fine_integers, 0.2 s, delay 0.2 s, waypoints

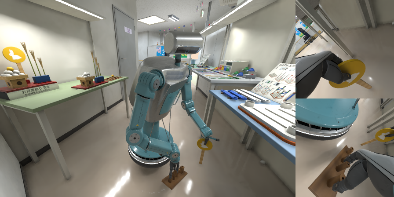R 342 -178 263, 14 -42 -90, -4 90 -43, 78, tips 15 4 125, 21 97 127, 5 96 126. L 441 252 280, 6 2 -100, 26 -96 0, 4, tips 15 -38 124, 21 -56 125, 4 -57 125. Base. Camera 545 -674 1036, -61 71 -37, 76 65 -1
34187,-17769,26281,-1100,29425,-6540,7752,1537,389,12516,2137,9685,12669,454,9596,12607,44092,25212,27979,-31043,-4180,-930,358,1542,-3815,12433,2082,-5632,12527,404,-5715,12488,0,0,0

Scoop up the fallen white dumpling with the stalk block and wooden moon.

34159,-17721,26341,-1017,29281,-6419,6308,1569,1893,12513,2017,9281,12777,548,8521,12505,44092,25212,26979,-31139,-4143,-917,0,1775,-5887,11576,2005,-4326,12025,465,-5204,12268,-16,45,3
